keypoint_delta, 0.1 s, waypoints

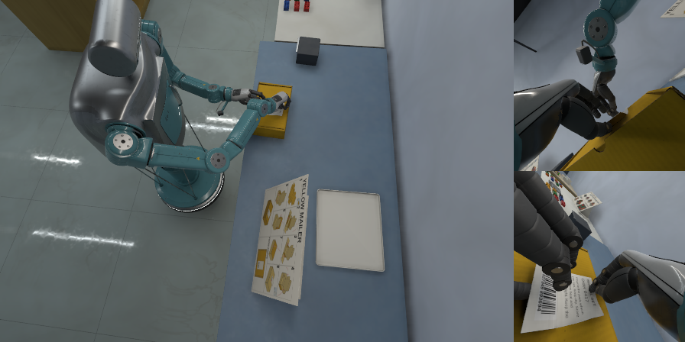R 87 1048 716, 24 96 16, 71 -28 65, 0, tips 12 50 119, 21 41 122, 2 51 125. L -14 1033 726, 82 55 -11, -55 83 8, 20, tips 15 -27 125, 21 -62 126, 4 -62 125. Base. Camera 1920, -3 93 35, 100 3 0

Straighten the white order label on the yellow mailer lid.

R503512495499500496499501496t506523486i499487492m503489494 L497499499502496500497504500t500498499i500499500m500499500 B500500500
